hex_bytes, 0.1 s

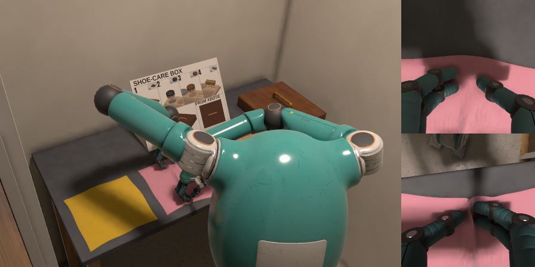R 17 1130 1019, -1 100 -1, -88 -2 -48, 12, tips 0 -13 141, 12 14 144, -12 18 144. L -75 1129 1191, -1 100 0, 88 1 48, 24, tips 0 20 144, 12 -23 145, -12 -20 145. Base. Camera 1145, 3 63 77, 100 -5 0

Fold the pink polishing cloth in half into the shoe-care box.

800800800800800800E928008117F78007E78018007E67FC800800800800800800B8D80080D8048008008008007F17FA800800800
